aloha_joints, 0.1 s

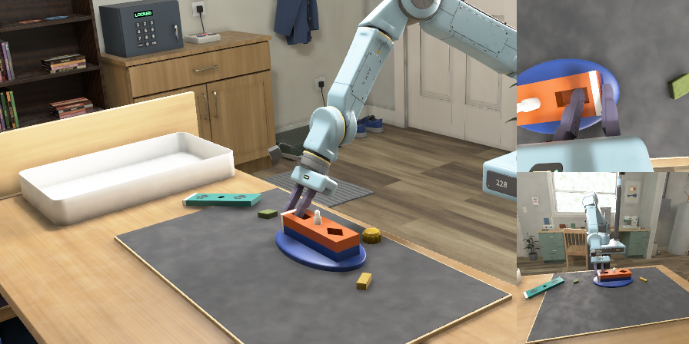R joints 30 51 19 95 65 -3 94, 704 -173 870, 62 -2 -79, -3 -100 0, 26. Torso joints 518. Camera 1510 968 1437, -51 -80 -33, -82 56 -8
[0.531, 0.891, 0.335, 1.662, 1.138, -0.045, 1.648, 0.36, 0.518]

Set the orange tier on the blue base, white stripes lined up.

[0.501, 0.868, 0.289, 1.664, 1.149, -0.008, 1.644, 0.36, 0.518]
